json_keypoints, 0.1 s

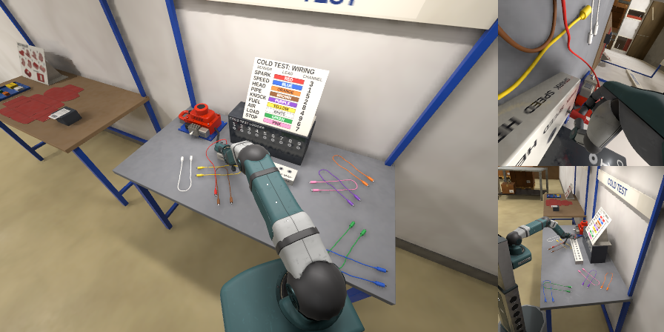R 865 59 68, 74 -50 -46, 56 83 -1, 1, tips 17 35 106, 18 57 109, 6 45 62. Base. Head -15 49. Camera 15 153 856, 64 -17 -75, -26 -97 0
{"arm": {"points": [777.0, 119.3, 122.9, 859.3, 50.4, 68.3, 871.2, 68.2, 68.0], "thumb": [17.5, 34.7, 106.4], "index": [18.3, 56.9, 108.6], "middle": [6.4, 45.3, 62.4]}, "base": [0.0, 0.0, 0.000], "head": [-0.259, 0.854]}

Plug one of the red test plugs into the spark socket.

{"arm": {"points": [774.8, 121.0, 122.4, 857.6, 52.8, 67.7, 868.7, 69.4, 67.4], "thumb": [19.5, 43.8, 102.4], "index": [20.3, 46.9, 102.7], "middle": [6.4, 44.9, 62.4]}, "head": [-0.260, 0.855]}
